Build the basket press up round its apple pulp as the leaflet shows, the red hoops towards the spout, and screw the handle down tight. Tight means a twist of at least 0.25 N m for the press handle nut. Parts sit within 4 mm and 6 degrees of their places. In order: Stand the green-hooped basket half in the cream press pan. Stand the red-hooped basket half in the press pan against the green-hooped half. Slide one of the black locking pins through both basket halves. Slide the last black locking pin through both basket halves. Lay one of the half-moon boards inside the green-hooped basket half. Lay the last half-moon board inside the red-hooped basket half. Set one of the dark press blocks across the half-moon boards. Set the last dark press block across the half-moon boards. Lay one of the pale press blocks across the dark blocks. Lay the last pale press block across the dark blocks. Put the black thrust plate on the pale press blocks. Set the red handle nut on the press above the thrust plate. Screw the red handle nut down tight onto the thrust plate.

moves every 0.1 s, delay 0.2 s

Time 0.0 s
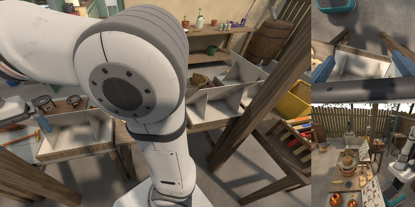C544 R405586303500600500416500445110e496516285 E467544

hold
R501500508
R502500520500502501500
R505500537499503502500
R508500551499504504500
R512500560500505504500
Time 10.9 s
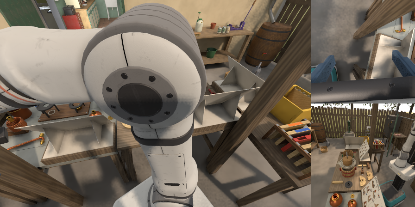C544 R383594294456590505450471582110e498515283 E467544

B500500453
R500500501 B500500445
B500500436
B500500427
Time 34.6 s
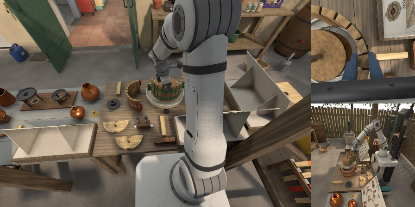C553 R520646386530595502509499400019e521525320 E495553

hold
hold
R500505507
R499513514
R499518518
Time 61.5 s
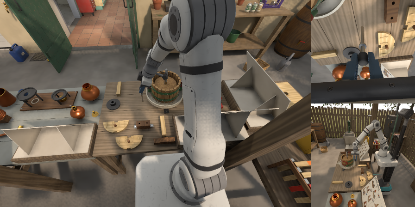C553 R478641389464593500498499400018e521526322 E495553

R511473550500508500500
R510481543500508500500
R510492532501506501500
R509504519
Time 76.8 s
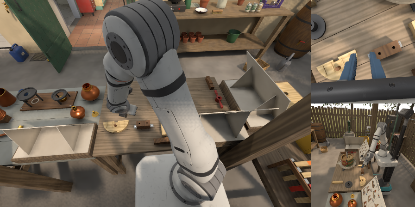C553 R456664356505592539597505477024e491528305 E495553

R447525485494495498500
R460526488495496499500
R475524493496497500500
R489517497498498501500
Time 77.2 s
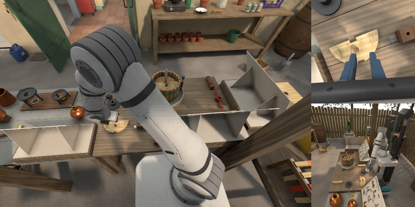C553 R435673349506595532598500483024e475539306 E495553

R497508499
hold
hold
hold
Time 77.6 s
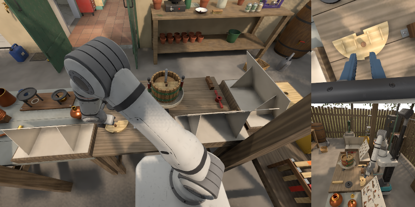C553 R432678348505595530599500484024e472542307 E495553

R501511504500500500508
R502521507
R502528509
R501529509
R501527508500500500500
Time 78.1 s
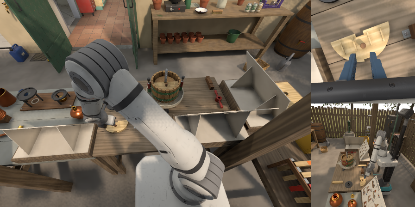C553 R433684350505595530599500484032e469547310 E495553

R501524508
R501518506
R501513504
R501507502
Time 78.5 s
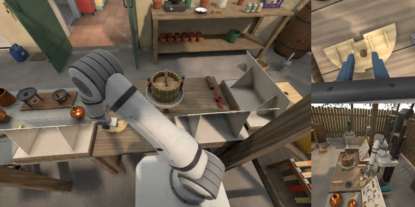C553 R433694353505595530599500484032e465555315 E495553

hold
hold
hold
R500500500500500500468
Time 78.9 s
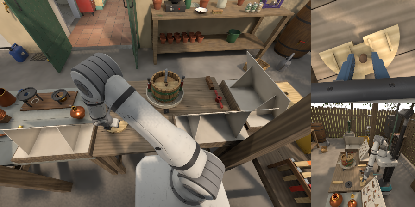C553 R433697354505595530599500484032e464556316 E495553

hold
hold
hold
hold
hold
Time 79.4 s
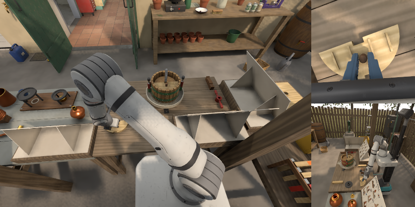C553 R433697354505595530599500484015e464556316 E495553

R500498500
R500488500
R500477500500501500500
R500466500500506500500
R502461501500512500500
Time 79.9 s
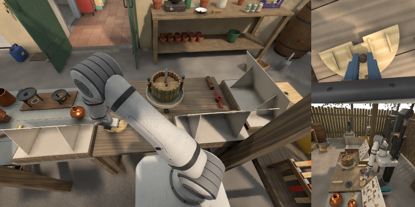C553 R433694354505595530599500484014e466553315 E495553

R504455510500521500500
R508453521500529500500
R510458533500533500500
R512465540500533499500
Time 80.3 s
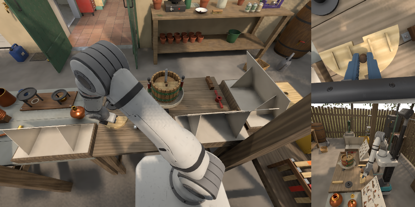C553 R434677357511595528593500463014e474544312 E495553

R513470546500532499500
R514474549500530500500
R514478550500529500500
R515480550500529500500
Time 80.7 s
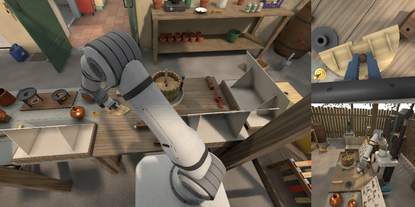C553 R439663374524595519565499424014e479544320 E495553

R516481550501529500500
R519481549501529500500
R523481547500530500500
R527481544500531500500
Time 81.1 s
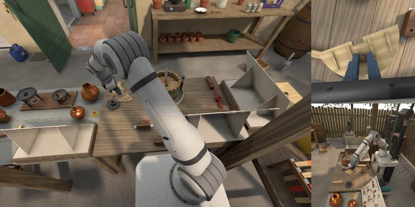C553 R445655395529595508528499404014e482552332 E495553

R532480541500531499500
R535479537501531499500
R539479533501531500500
R542480529500531500500
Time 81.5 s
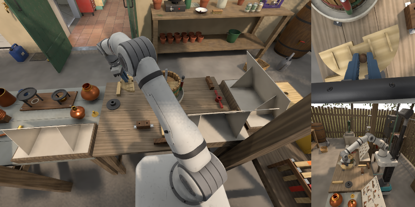C553 R455648411531595496489499401014e487559342 E495553

R546481525500530500500
R547481522500529500500
R549481517500529499500
R551482515500529499500
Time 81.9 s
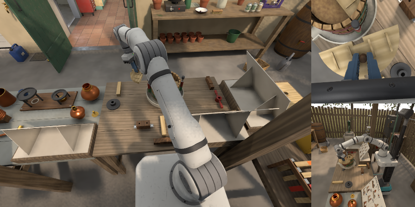C553 R475639425525595482443499418014e500566353 E495553

R552485514500530500500
R552488514500532500500
R550495513500534500500
R546503513500535500500
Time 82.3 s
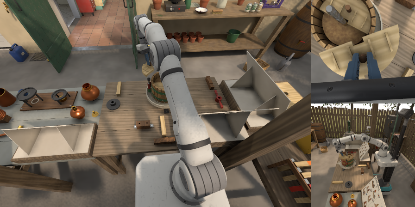C553 R493633431517595474416500445014e510568358 E495553

R535516510500534500500
R524527507500531500500
R511531499500523499500
R504528492500515499500
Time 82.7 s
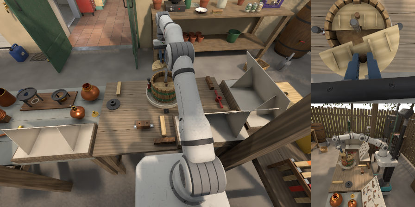C553 R512634437502595469400499492014e523573363 E495553

R501519486500507500500
R501511485500503500500
R501505490
hold
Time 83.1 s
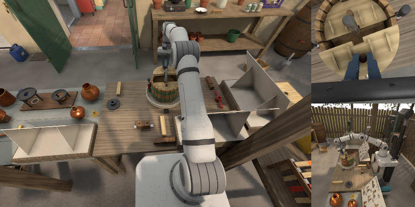C553 R515646433495595469401500517014e527568361 E495553

hold
hold
hold
R500501495
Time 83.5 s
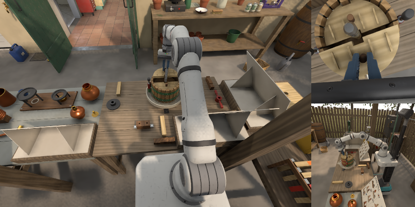C553 R515647432495595469402500518014e527567361 E495553

R500504491501500501500
R500508492
R500511495
R500515499
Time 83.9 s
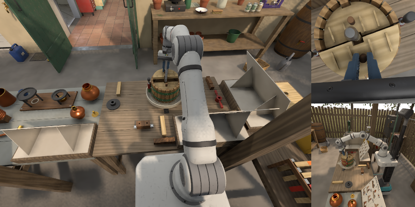C553 R515649430494595470402499518014e527564359 E495553

R500516500
R500514500
R500512500
R500509499
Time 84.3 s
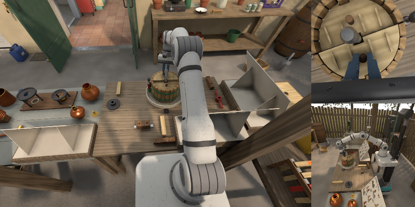C553 R515656429494595469402499518014e527566360 E495553

R500507499
hold
R500501500
hold
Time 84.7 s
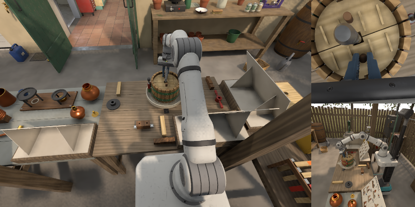C553 R515659429494595469402500518014e527567361 E495553

hold
R500501500500500500510
hold
hold
hold
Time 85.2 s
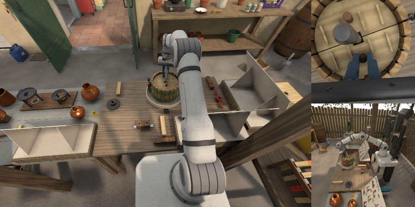C553 R515659429494595469402500518020e527568361 E495553

R501494501
R501484505
R501475508
R502471508501501500500
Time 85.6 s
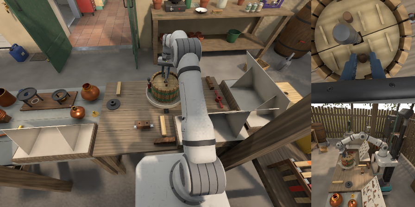C553 R515657429494595469402500518024e527568361 E495553

R502471506502505498500
R503473504503511497500
R509481504506518495500
R522492505510525494500
